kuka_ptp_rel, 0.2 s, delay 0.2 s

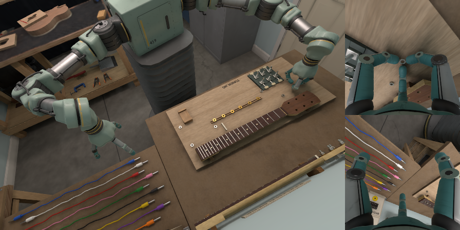R joints 89 74 -80 109 -129 121 84, 419 -422 167, 1 0 -100, 0 100 0, 142, tips 0 -82 147, 71 41 147, -71 41 147. L joints 78 45 -87 53 -123 96 37, 592 448 18, 0 0 -100, 52 86 0, 18, tips 0 17 132, 15 -8 132, -15 -8 132. Torso joints 397. Base. Camera 795 -282 739, -51 17 -84, 53 83 -16

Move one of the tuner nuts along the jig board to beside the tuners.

L: PTP_REL {A1 1.61, A2 0.98, A3 -0.48, A4 6.16, A5 -0.95, A6 2.03, A7 2.75}
L: GRIP(79.4)
L: SET_thumb({thumb_x 0.0, thumb_y 19.1, thumb_z 10.4})
L: SET_index({index_x 10.1, index_y -6.5, index_z 6.4})
L: SET_middle({middle_x -13.0, middle_y -7.1, middle_z 7.4})
